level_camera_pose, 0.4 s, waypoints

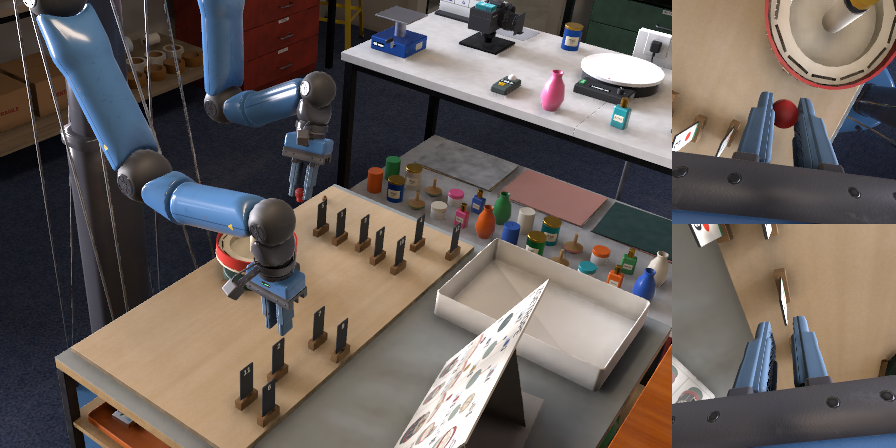R -48 925 1110, 6 99 8, -80 0 60, 19. L -25 898 1519, -12 94 -31, -93 0 37, 22. Base. Camera 1066, 3 54 84, 100 -6 0
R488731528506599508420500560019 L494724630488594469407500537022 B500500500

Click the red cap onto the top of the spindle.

L477718616487594469407500537001
